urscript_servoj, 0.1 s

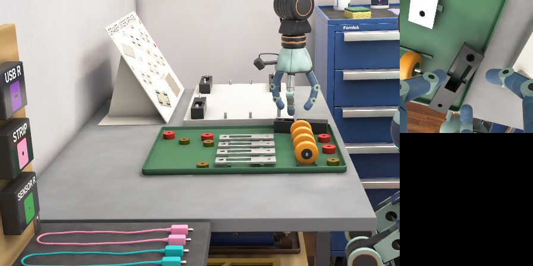R joints -34 12 124 -11 35 137, 303 216 827, 1 0 -100, -7 -100 0, 57, tips 0 -37 146, 32 18 146, -31 18 146. Torso joints 159. Base. Camera 208 1843 1238, 19 -94 -28, -98 -19 -4
servoj([-0.5953, 0.2102, 2.1566, -0.1972, 0.6160, 2.3930])
rq_move(152)
set_thumb([0.000, -0.037, 0.146])
set_index([0.032, 0.018, 0.146])
set_middle([-0.031, 0.018, 0.146])
set_torso([0.159])
set_base([0.000, 0.000, 0.0000])

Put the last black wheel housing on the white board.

servoj([-0.5985, 0.2274, 2.1579, -0.1957, 0.5914, 2.4081])
set_thumb([0.000, -0.036, 0.146])
set_index([0.031, 0.018, 0.146])
